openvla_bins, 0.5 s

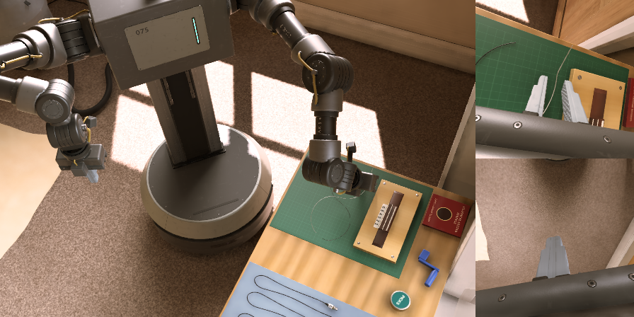R -374 49 1544, 10 54 84, 99 -2 -10, 0. L 372 70 1716, 52 14 84, 82 18 -53, 23. Camera 2315, -10 -54 -84

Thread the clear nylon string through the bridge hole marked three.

128 128 128 128 128 128 1 128 128 128 128 128 128 52
